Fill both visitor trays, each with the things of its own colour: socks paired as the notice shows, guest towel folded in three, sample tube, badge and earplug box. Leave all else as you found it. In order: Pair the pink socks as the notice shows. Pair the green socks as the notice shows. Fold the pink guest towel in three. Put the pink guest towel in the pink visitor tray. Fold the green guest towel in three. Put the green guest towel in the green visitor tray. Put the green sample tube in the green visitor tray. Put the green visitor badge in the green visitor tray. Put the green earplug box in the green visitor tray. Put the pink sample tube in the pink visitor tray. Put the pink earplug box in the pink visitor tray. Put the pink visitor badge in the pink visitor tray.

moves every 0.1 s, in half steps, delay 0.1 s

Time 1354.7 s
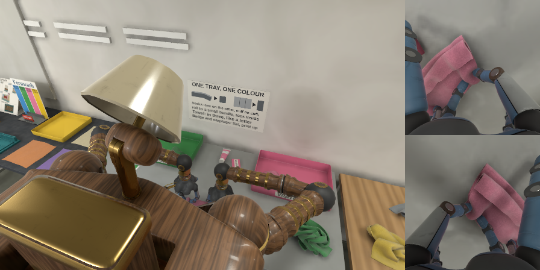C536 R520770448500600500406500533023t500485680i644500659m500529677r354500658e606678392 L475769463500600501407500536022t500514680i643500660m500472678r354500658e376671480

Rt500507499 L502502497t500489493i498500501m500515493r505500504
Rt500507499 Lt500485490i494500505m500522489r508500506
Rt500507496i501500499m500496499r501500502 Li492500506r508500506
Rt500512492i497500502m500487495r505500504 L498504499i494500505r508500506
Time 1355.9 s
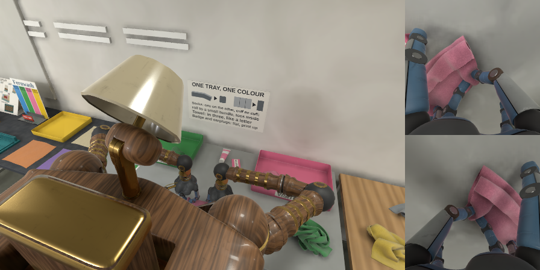C536 R520770448500600500406500533010t500495676i627500672m500525676r371500670e606678392 L475770463501600501407500536011t500509677i624500674m500479675r377500673e376671480

R500496497i495500502r507500504 L501496498r505500503
R501488498i498500501 L500488500i499500500r505500503
R501480498i498500501r505500503 L500480500
R498474499i496500502r505500503 L500474500
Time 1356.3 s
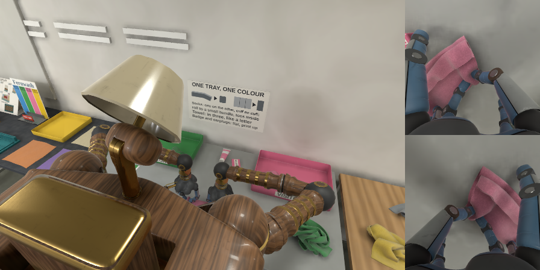C536 R520768448500600500406500533009t500495676i623500674m500524675r379500674e606678392 L475768463501600501407500536011t500510677i621500675m500479675r383500676e376670480

R498468499i496500502r505500503 L498468499i497500501
R500466497503500500500 L498466499503500500500i496500501
R500466497i498500501 L500466500
R500466500503502500500 L502468501503500500500i498500501
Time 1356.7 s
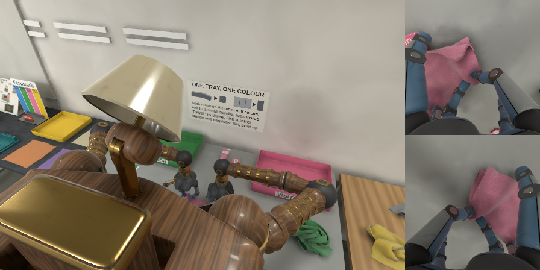C536 R520761448500600501406500533009t500495676i619500676m500524675r384500677e607675392 L475761463501600502407500536010t500510677i617500676m501480675r384500677e375667480

R498466499504502498500 L502466501503500500500e500478503
R498466499504500498500i499500500 L500466500506500499500e500476503
R498468499504500498500i499500500 L500466500506500499500e503478502
R498468499504502498500i499500500e502476504 L500466500504500498500e499480502
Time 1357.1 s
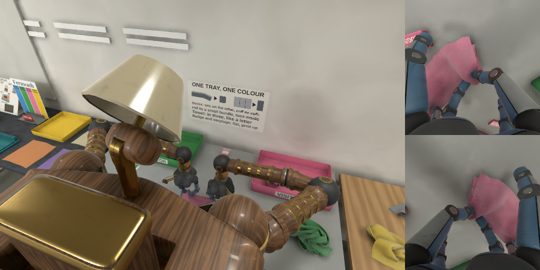C536 R520754448501600504406500534009t500495676i618500677m500524675r384500677e608671392 L476754464502600505407500536010t500510677i616500677m501480675r384500677e375662481

R500466500505502496500i498500501 L502466501504500498500
R502466501505500496500 L502468501506500499500
R500466500506500499500 L502468501506500499500
R500466503506500499500 L500466503506500499500
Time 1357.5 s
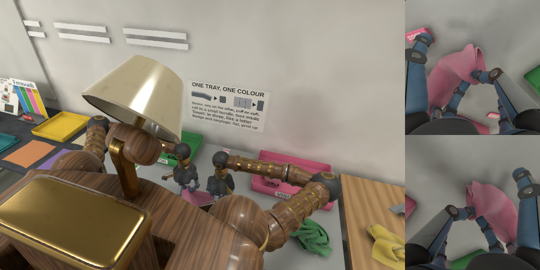C536 R520747449504600508406501535009t500495676i616500677m500524675r384500677e608665393 L476747465503600509407500535010t500510677i616500677m501480675r384500677e374657481

R502468504504500498500 L502466504504500498500
R502468504504500498500 L504468505504500498500
R501466506506500499500 L503468507506500499500
R501468506506502499500 L503468507506500499500
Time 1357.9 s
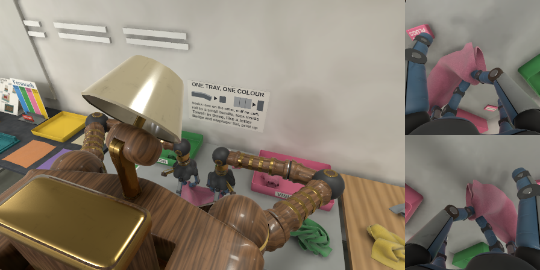C536 R521739450505599512406500535009t500495676i615500677m500524675r384500677e609662393 L477739466504599512406500535010t500510677i616500677m501480675r384500677e374653481

R503468507504502498500 L503468507506500499500e497478500
R503468507505500496500 L503468507504500498500e498476499
R503468507 L503468507504500498500
R501468506504500498500e502476501 L503468507506500499500
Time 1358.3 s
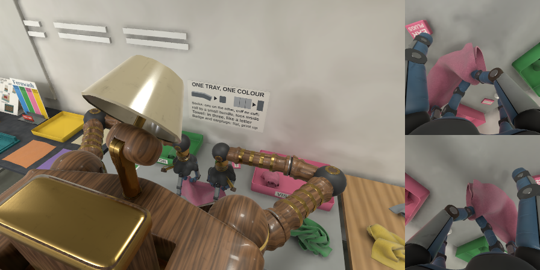C536 R521733452506599515406500535009t500495676i615500677m500524675r384500677e609657393 L478732468506599515406500535010t500510677i616500677m501480675r384500677e373648481

R503472507506500499500 L503472507506500499500
R502476504504500498500 L504476505504500498500
R502482501 L502482504
R500486500503500500500 L499488502503500500500
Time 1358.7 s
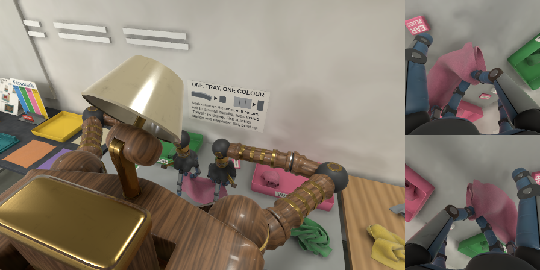C536 R522727454507598518407500536009t500495676i615500677m500524675r384500677e609653393 L478727470507598519406500535010t500510677i616500677m501480675r384500677e373644480

R500492500 L500492500
hold
hold
L500500497
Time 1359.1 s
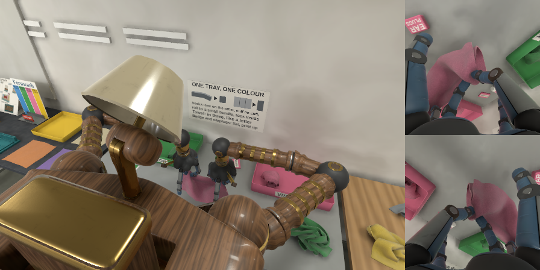C536 R522725454507598519407500536009t500495676i615500677m500524675r384500677e609652392 L478725471507598520406499535010t500510677i616500677m501480675r384500677e373643480

hold
hold
hold
hold
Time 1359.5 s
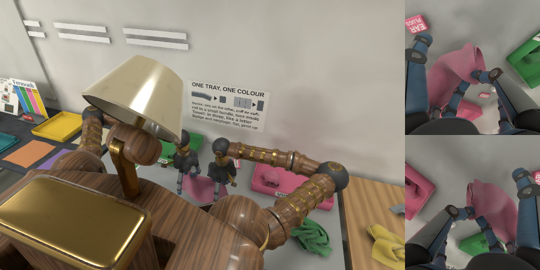C536 R522726454507598519407500536009t500495676i615500677m500524675r384500677e609652393 L478726471507598520406499535010t500510677i616500677m501480675r384500677e373643480

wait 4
Lr502500501
Lr507500503
hold
hold
Lr503500501
hold
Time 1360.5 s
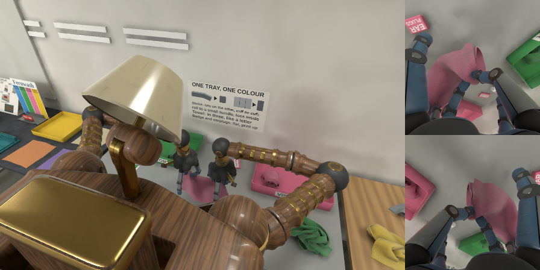C536 R522726454507598519407500536009t500495676i615500677m500524675r384500677e609652393 L478726471507598520406499535010t500510677i616500677m501480675r391500680e373643480

Lr502500500
Lr502500500
Lr502500500
Lr503500500
Lr503500501
Lr504500501
Lr504500501
Rr502500501
Rr507500503
Lr502500500
Lr502500500
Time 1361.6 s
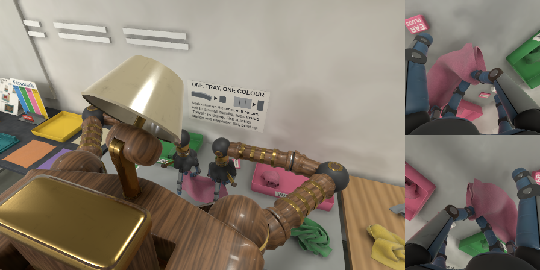C536 R522726454507598519407500536009t500495676i615500677m500524675r386500678e609652393 L478726471507598520406499535010t500510677i616500677m501480675r399500681e373643480

Rr503500501 Lr502500500
Lr503500500
Rr502500500
Rr502500500 Lr503500500
Rr502500500 Lr503500500
Rr503500500 Lr503500500
Rr503500501 Lr503500500
Rr504500501 Lr503500500
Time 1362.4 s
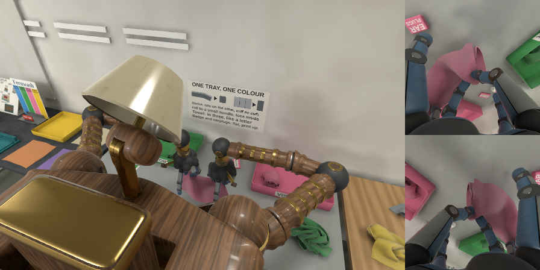C536 R522726454507598519407500536009t500495676i615500677m500524675r396500681e609652393 L478726471507598520406499535010t500510677i616500677m501480675r407500681e373643480

Rr504500501 Lr503500500
Rr503500500 Lr503500500
Rr502500500 Lr503500500
Rr502500500 Lr503500500
R500494500r503500500 L498492499
R500488500r503500500 L500486500501500498500r503500500
R502478501503500500500r503500500 L499480502
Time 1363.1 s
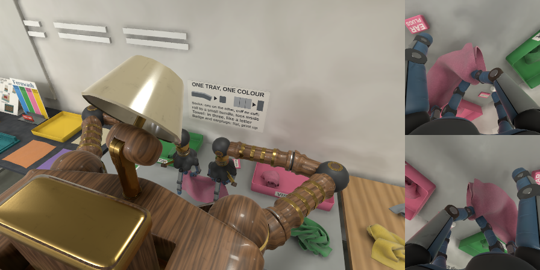C536 R522725454507598519407500536009t500495676i615500677m500524675r402500681e609652393 L478725471507598520406499535010t500510677i616500677m501480675r412500681e373643480

R502472501r503500500 L498474503501500498500
R502472501503500500500r503500500 L499470504503500500500r502500499
R503472502502500497500r503500500 L499470504503500500500
R503472502r503500500 L500472503503500500500r502500499e497480498
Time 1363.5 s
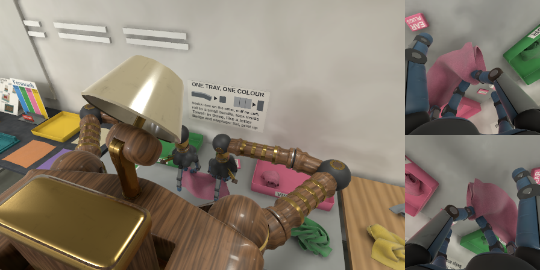C536 R523719455508597521407500535009t500495676i615500677m500524675r405500681e609649392 L478719472508597521407500536010t500510677i616500677m501480675r414500681e372640479

R503472502503500500500r503500500 L500474503r503500499
R502478501r503500500 L500478503501500498500r504500500
R500486500r503500500 L499486502r504500499
R500494500r503500500 L498494499r504500499
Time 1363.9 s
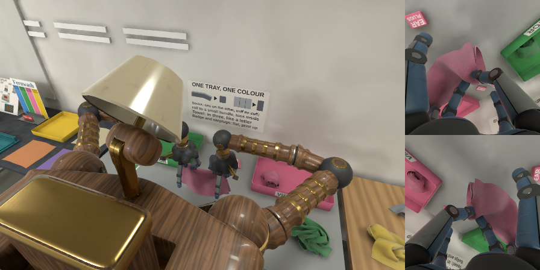C536 R524714456508597522406500535009t500495676i615500677m500524675r409500681e609646392 L479714473509597522406500535010t500510677i616500677m501480675r418500680e371637479

Rr503500500
Rr503500500 Lr503500499
Rr503500500
Rr503500500
hold
Rr503500499
hold
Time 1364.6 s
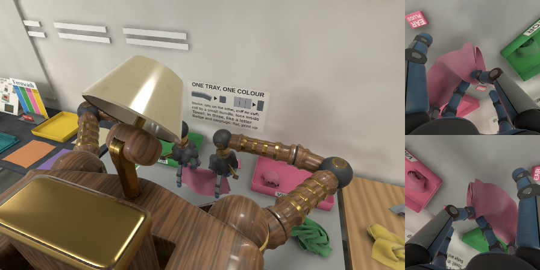C536 R524714456509597522406500535009t500495676i615500677m500524675r415500681e609646392 L478714473509597522407501535010t500510677i616500677m501480675r423500679e371636479

Rr502500499
Rr503500499 B501494500
Rr503500499 B503485500
Rr504500499 B506475501
Rr504500499 L508498496502500501500 B508466500
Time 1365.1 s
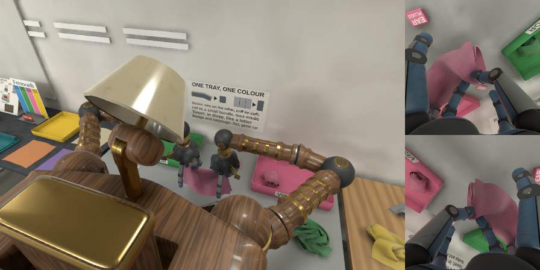C536 R527714456509597522406501535009t500495676i615500677m500524675r419500679e612646391 L482714473509597522406501535010t500510677i616500677m501480675r423500679e374637478

B510457500
B511450500
B512444501
B513440501
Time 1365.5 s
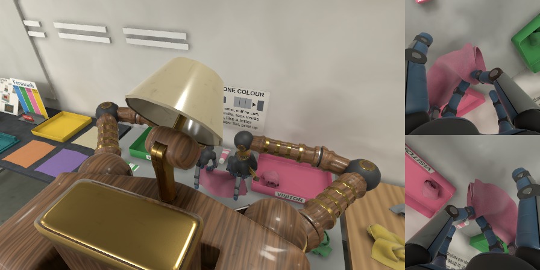C536 R548714453509597522406500535009t500495676i615500677m500524675r422500679e631646388 L503714470509597522406500535010t500510677i616500677m502480675r423500679e393636475

B514437500
B514436500
B514436500
B514437500
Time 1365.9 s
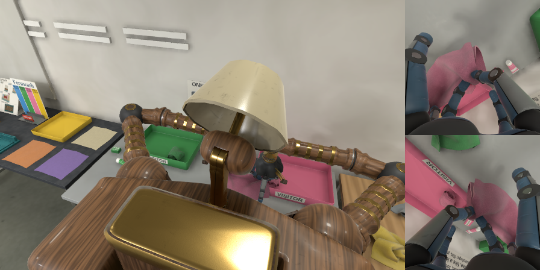C536 R576714448508597522406500535009t500495676i615500677m500524675r422500679e659646385 L531714465509597522406500535010t500510677i616500677m502480675r423500679e420636471

B513440500
B512445501
L497498498 B511452500
B509459500
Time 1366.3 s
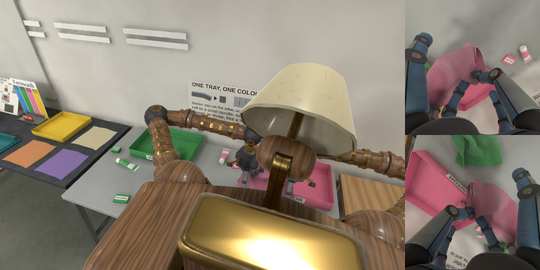C536 R603714444508597522406500535009t500495676i615500677m500524675r422500679e686646381 L558714461508597523406500535010t500510677i616500677m502480675r423500679e447636467

B507467500
B506476501
B503486500
hold
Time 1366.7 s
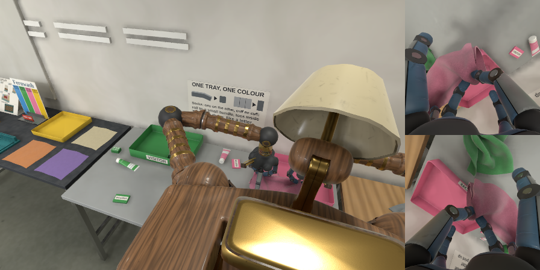C536 R616714443508597522406500535009t500495676i615500677m500524675r422500679e701646379 L571714459508597523406500535010t500510677i616500677m502480675r423500679e462636465

hold
R494496498501500498500
hold
R504500498
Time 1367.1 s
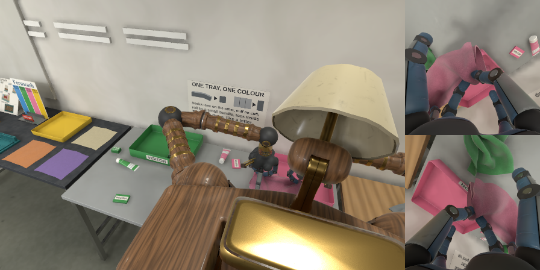C536 R615714442509597523406500535009t500495676i615500677m500524675r422500679e702646379 L570714459509597523406500535010t500510677i616500677m502480675r423500679e463636464

hold
hold
hold
hold
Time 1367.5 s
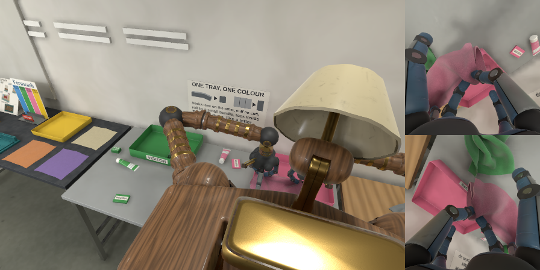C536 R616714442509597523406500535009t500495676i615500677m500524675r422500679e702646378 L571714459509597523406500535010t500510677i616500677m502480675r423500679e463636464

hold
R509498504 L509498504
R521498512 L521500512
R532500521 L532500521
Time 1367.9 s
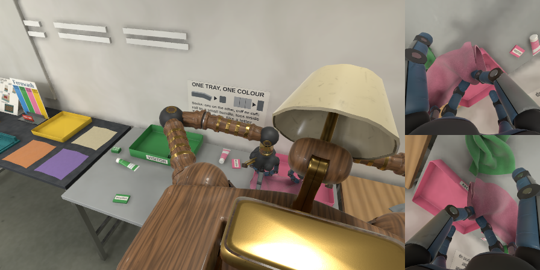C536 R617714443509597523406500535009t500495676i615500677m500524675r422500679e702646378 L572714460509597523406500535010t500510677i616500677m502480675r423500679e464636465

R540500526 L540498526
R546500528503500500500 L546498528503500500500
R549498531 L547500531e546504511
R549498531 L548498532e545502510
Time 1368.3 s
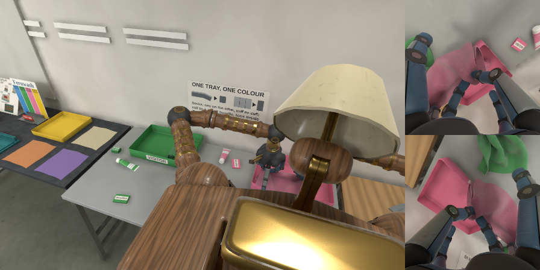C536 R627714450509597523406500535009t500495676i615500677m500524675r422500679e705647374 L582714467508597523406500535010t500510677i616500677m502480675r423500679e472638467

R548498532 L548498532e547506510
R548498532 L548498532504500498500e546506508
R548498532504500498500 L547498534e544508507
R548498532 L547498534e543508506
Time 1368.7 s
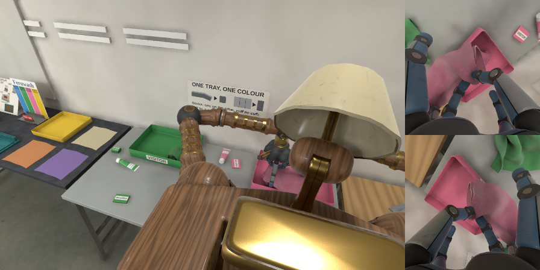C536 R638714458509597524406500535009t500495676i615500677m500524675r422500679e708648370 L593714475509597524406500535010t500510677i616500677m502480675r423500679e482638469

R548498532 L548498532e548508505
R548498532 L548498532e546506504
R547498531 L547498531
R545498533e500498500 L545498533504500498500
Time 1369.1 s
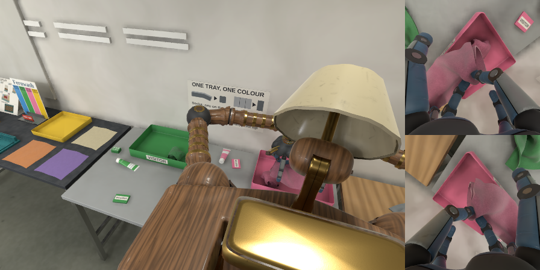C536 R650714465509597524406500535009t500495676i615500677m500524675r422500679e709649367 L604714482509597524406500535010t500510677i616500677m502481675r423500679e493639470

R544498534 L547500534
R542498538 L543500536
R540502541503502500500 L540502541
R533504546 L533504546e536512499
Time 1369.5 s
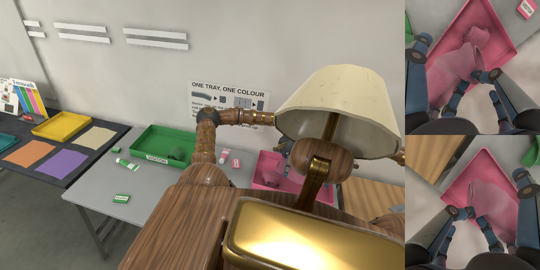C536 R660715474509597525406500535009t500495676i615500677m500524675r422500679e709649367 L615715491509596525406500535009t500509677i616500677m502481675r423500679e503641470

R528506550 L529506548e534508497
R523508551502500497500 L524506552
R520510551 L519510553
R518514550e476512540 L515516551
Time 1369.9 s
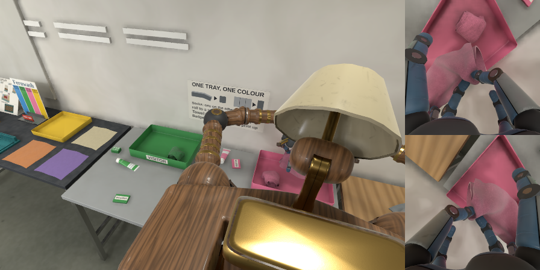C536 R667717485509596525406500535009t500495676i615500677m500524675r422500679e706651372 L622717502509596525406500535009t500509677i616500677m502481675r423500679e511643469

R515522548e477516538 L515524548
R510536537e480522528 L512536538
R505550524500500500500e482532524 L507548525
R503552512e487532518 L501552513501500498500
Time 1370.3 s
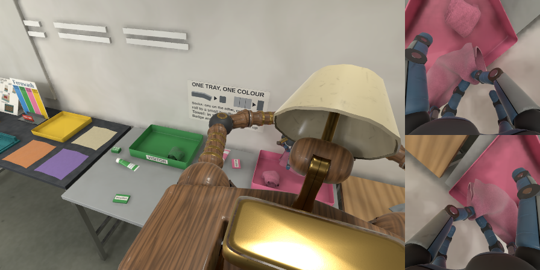C536 R671724495510596525406500535009t500495676i615500677m500524675r422500679e702654379 L625724512509597525406500535009t500509677i616500677m502481675r423500679e517648469

R498556503e491536509 L498554503e512534501
R497550498e493534507 L497552498500500500500e510530500
R497540498500500500500e493526507 L498542496e510526497
R497532498e491522509 L497534498e508526499
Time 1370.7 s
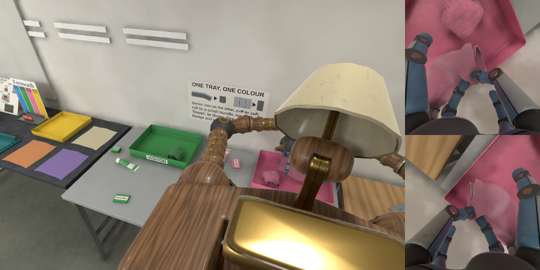C536 R671736496509597524406500535009t500495676i615500677m500524675r422500679e701660380 L626736513509597524406500535009t500509677i616500677m502481675r423500679e519654469

R497520498 L497520500e507516497
R497510498 L497508498
hold
hold
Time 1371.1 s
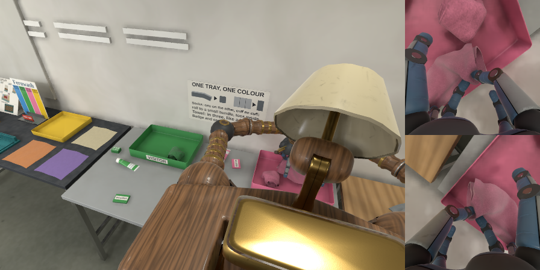C536 R671740496509597524406500535009t500495676i615500677m500524675r422500679e700663381 L626740513509597524406500535009t500509677i616500677m502481675r423500679e519657468

hold
hold
hold
R498496499
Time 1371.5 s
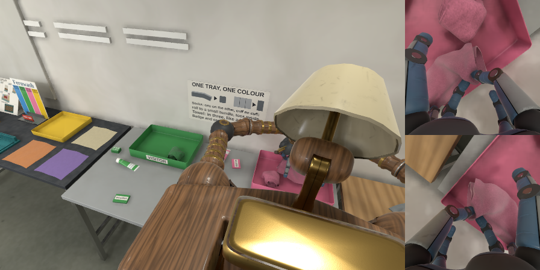C536 R671740496509597524406500535009t500495676i615500677m500524675r422500679e701663381 L626740513509597525406500535009t500509677i616500677m502481675r423500679e519657469

L496498499
R497496498
hold
hold
hold
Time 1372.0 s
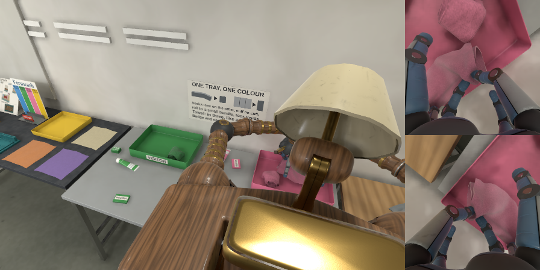C536 R671740496509597524406500535009t500495676i615500677m500524675r422500679e701663380 L625740513509597525406500535009t500509677i616500677m502481675r423500679e519657469

hold
R499502502 L499502502
R499506504 L500506503
R501512506 L501512506
R501516508 L501516506
